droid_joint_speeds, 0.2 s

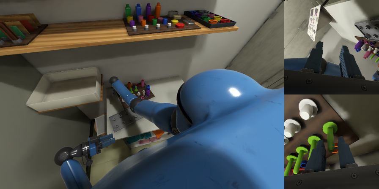R joints 0 41 50 -10 -80 43, 704 -250 884, 19 -17 -97, 67 75 0, 27. L joints 0 -12 124 73 -107 -40, 311 10 1023, -17 -92 -36, 87 3 -50, 36. Torso joints 719. Base. Head -38 52. Camera 89 -46 1638, 48 -38 -79, -62 -78 0

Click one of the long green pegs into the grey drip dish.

[0.00, 0.09, -0.56, -0.02, 0.45, 0.09, 0.71, 0.00, 0.00, 0.00, 0.00, 0.00, 0.00, 0.62, 0.000, 0.000, 0.000, 0.00, 0.00, 0.00]
